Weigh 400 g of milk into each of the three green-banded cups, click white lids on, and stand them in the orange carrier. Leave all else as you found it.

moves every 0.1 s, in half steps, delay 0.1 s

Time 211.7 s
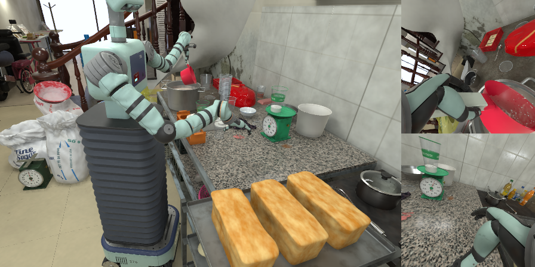C528 R550631504502589545599503490081t513478596i518601597m503601598e469599439 L474585711493600499498498400026t513482605i518443605m503442605e443578634

L508590500503500510500
L499582498e479526491
L495552497e482514496
L495520497
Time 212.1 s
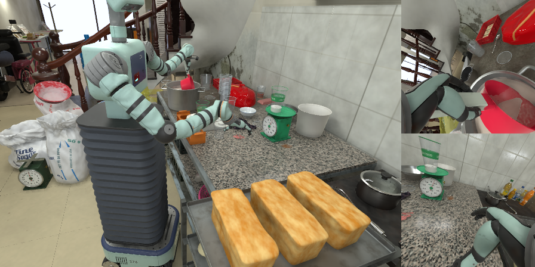C528 R551631504502589545599503490081t513478596i518601597m503601598e469599439 L476605712486599499499499400026t513482605i518443605m503442604e440584632

L491498496499500496500
L485484498500500492500
L485468498500500492500
L489458499
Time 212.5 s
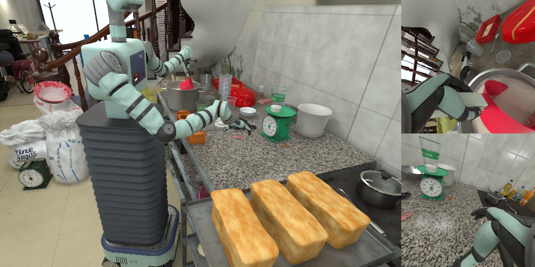C528 R550631504502589545599503490081t513478596i518601597m503601598e469599439 L475607712489599499499499400026t513482605i518443605m503443604e438585631

L491460498499500496500
L487468497500500494500
L471476499500500484500
L454482500499500473500
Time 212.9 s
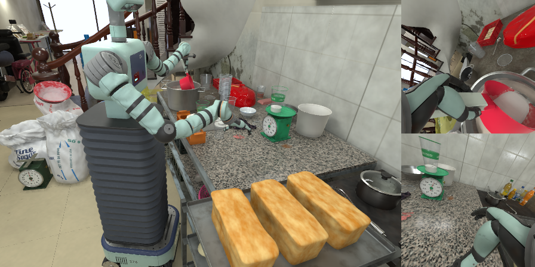C528 R550631504502589545599503490081t513478596i518601597m503601598e469599439 L473600712493600499499499400026t513482605i518443605m503442604e438584632

L444482500498500468500
L442478501497498466500
L451472501498498468500
L459470501499500473500
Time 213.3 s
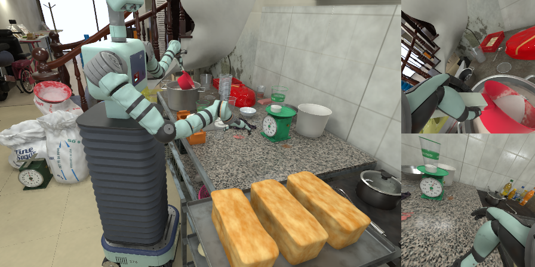C528 R550631504502589545599503490081t513478596i518601597m503601598e469599439 L463597713517598497499497400026t513482605i518443605m503442604e431588630

L468474498499500480500
L479480497500500485500
L487486499499500490500
L491492498498500494500
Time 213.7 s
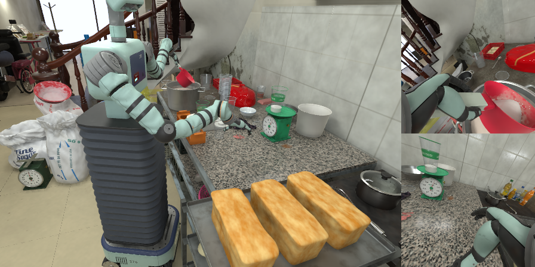C528 R550631504502589545599503490081t513478596i518601597m503601598e469599439 L456592713533594497498497400027t513482605i518443605m503443604e428589630

hold
L495496497
hold
hold
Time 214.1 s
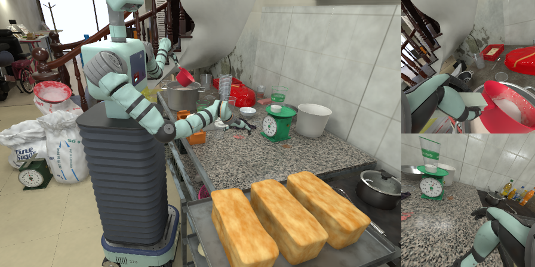C528 R550631504502589545599503490081t513478596i518601597m503601598e469599439 L456591713535593496498497400027t513482605i518443605m503443604e428589630

hold
L499494498501500498500
L497488497
L495474495501500496500
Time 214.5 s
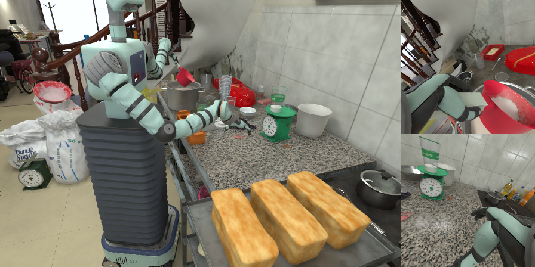C528 R550631504502589545599503490081t513478596i518601597m503601598e469599439 L456591713536593496498497400027t513482605i518443605m503443604e428589630

L497456495500500492500e499484511
L501442489499502490500
L517438479501504489500t502480495i498512497m501505499
L541444466504508493500
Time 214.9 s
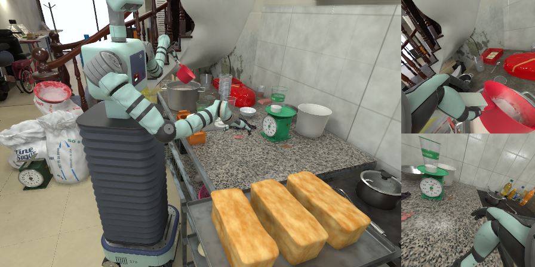C528 R550631504502589545599503490081t513478596i518601597m503601598e469599439 L456583712540591496497497400026t513482605i518443605m503443604e428586632

L563452458507512494500
L578462450507514494500
L583468447507514496500
L585470444507514496500
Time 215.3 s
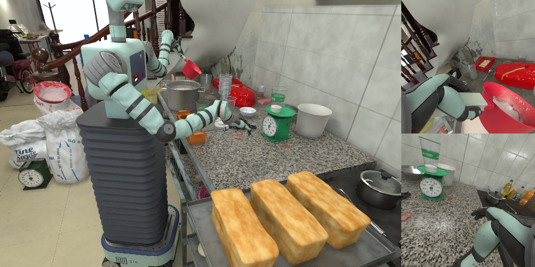C528 R550631504502589545599503490081t513478596i518601597m503601598e469599439 L469574704544590497489502401027t514481605i516442605m504442605e436586631

L585470444507514496500
L585470444507514496500
L585470444507516496500
L585470444507516496500
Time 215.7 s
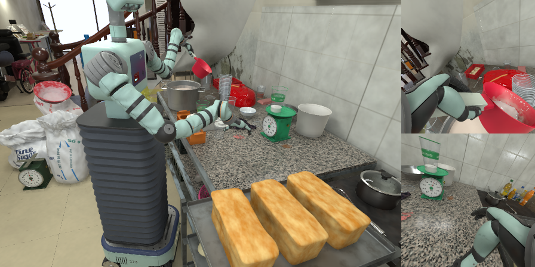C528 R550631504502589545599503490081t513478596i518601597m503601598e469599439 L489568692545589498480508402027t514481605i516442605m504442605e445587628

L585470444507514496500
L584472442507514496500
L584474441507514496500
L582476441507516494500t500481494
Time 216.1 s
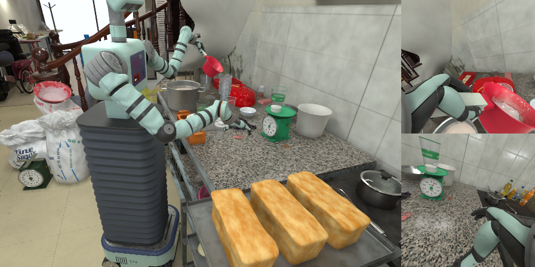C528 R550631504502589545599503490081t513478596i518601597m503601598e469599439 L509563680546589499469514406027t514481605i516442606m504442605e454586625

L581476439507516494500
L581478439509514495500
L581480439509514495500
L581482437507514496500
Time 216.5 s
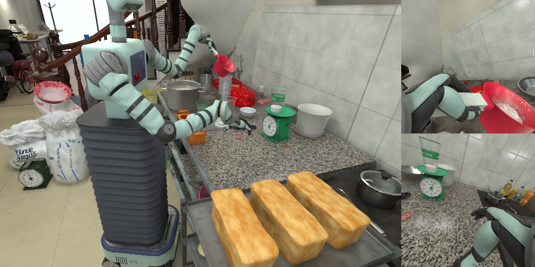C528 R550631504502589545599503490081t513478596i518601597m503601598e469599439 L528558668547588499459521411027t513481604i516442605m504442605e462584622

L580484435507514496500
L580484435507516496500
L578486434507516494500
L578488434509514494500e531484484
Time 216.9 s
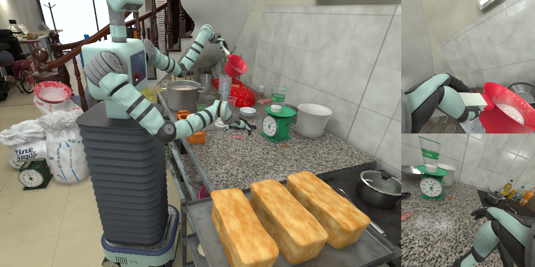C528 R550631504502589545599503490081t513478596i518601597m503601598e469599439 L547556654548588499450527417027t513482604i516442605m504442605e470581618

L579490431509514495500
L577490432507516496500
L577490432507516496500
L578492429509514495500
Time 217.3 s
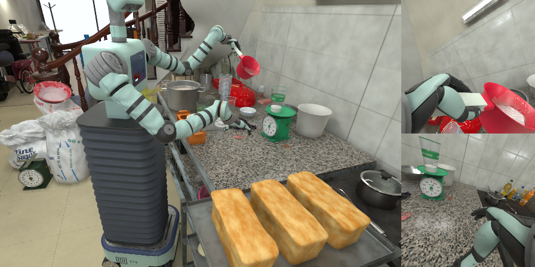C528 R550631504502589545599503490081t513478596i518601597m503601598e469599439 L565554640550587499442533425027t513482604i516442605m504442605e478576613

L577492430509514495500
L577492430507516494500
L577492432507514494500
L573492433507514496500
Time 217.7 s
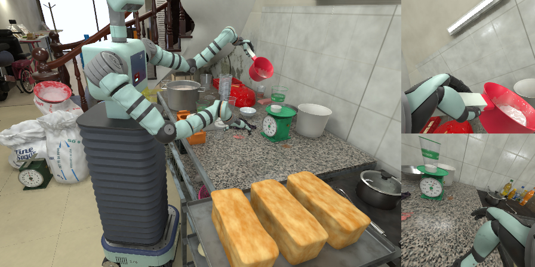C528 R550631504502589545599503490081t513478596i518601597m503601598e469599439 L584553625551586499435538434027t513482604i516442605m504442605e487570606

L563496442507512496500
L546504457505510497500
L528502466510506497500
L513492463519502501500
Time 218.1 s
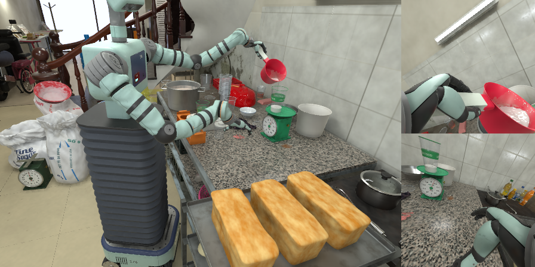C528 R551631504502589545599503490081t513478596i518601597m503601598e469599439 L598554613552585499430542442027t513482604i516442605m504442605e494563598

L506484461526500503500
L506480459528500505500
L504482460526500505500
L502482462524500504500
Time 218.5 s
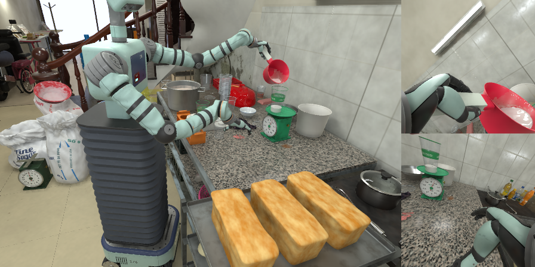C528 R550631504502589545599503490081t513478596i518601597m503601598e469599439 L601553606550586511428548450027t513481604i516442605m504442605e497560593

L503482466522500505500
L503484466522500505500
L503484466522500505500
L503484464522500505500
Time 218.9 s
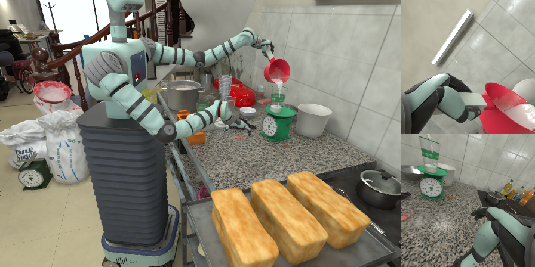C528 R550631504502589545599503490081t513478596i518601597m503601598e469599439 L603549598546584529426554460027t512481604i516442606m504442605e499557587

L502488462522500505500
L503490464522500505500
L502490470518500504500
L498494484
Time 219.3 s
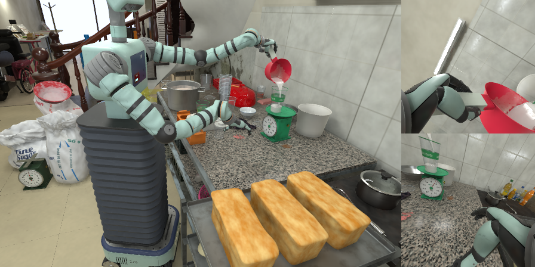C528 R550631504502589545599503490081t513478596i518601597m503601598e469599439 L605547591542580543423557470027t512481604i516442606m504442605e501554581

L497494495504502499500
hold
hold
hold
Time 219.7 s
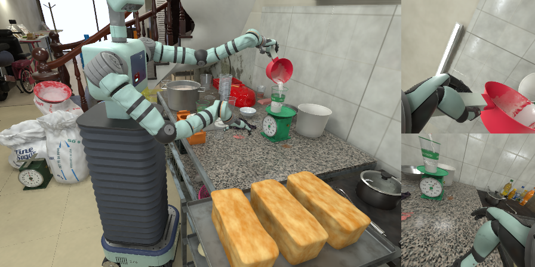C528 R550631504502589545599503490081t513478596i518601597m503601598e469599439 L605547589542578546423558473027t512481604i516442606m504442605e501554580

hold
hold
hold
hold
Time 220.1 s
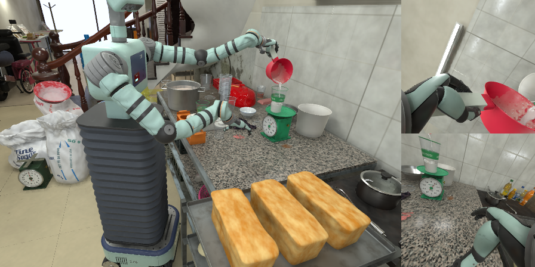C528 R550631504502589545599503490081t513478596i518601597m503601598e469599439 L605547589542578546423558473027t512481604i516442606m504442605e501554580

Lt501482495i501513496
hold
hold
L489504522482498496500
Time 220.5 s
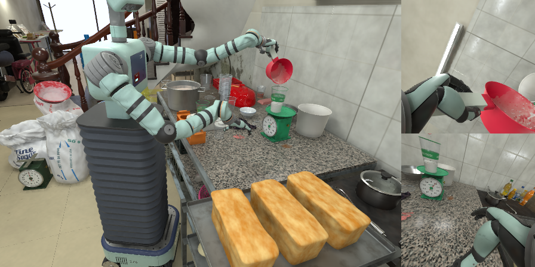C528 R550631504502589545599503490081t513478596i518601597m503601598e469599439 L605547589542578546423558473027t512481604i518443605m504442605e501554580

L484504541470498496500
L483476536479498497500e496490524
L481446522491498498500e502472514
L465448532496492501500t503481496m499507498
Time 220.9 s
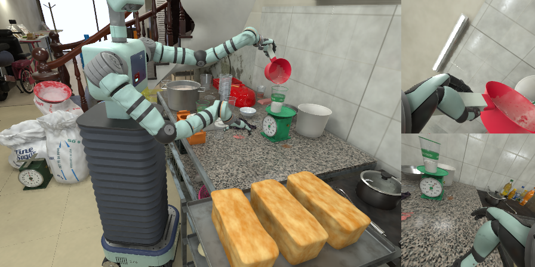C528 R550631504502589545599503490081t513478596i518601597m503601598e469599439 L603546595543583535424554464027t512482604i518443605m504442605e500554585

L445466552495486503500
L428492571491482505500
L417510586489480505500
L415518593489478505500
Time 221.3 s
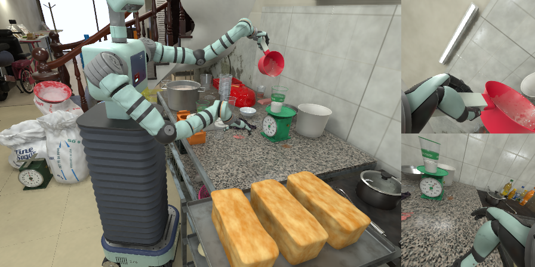C528 R550631504502589545599503490081t513478596i518601597m503601598e469599439 L595539604540585534427552456027t512482605i518443605m503442605e498556591

L413520594489478505500
L412518590489478505500
L412518588489476507500e469528537
L412518588489476507500
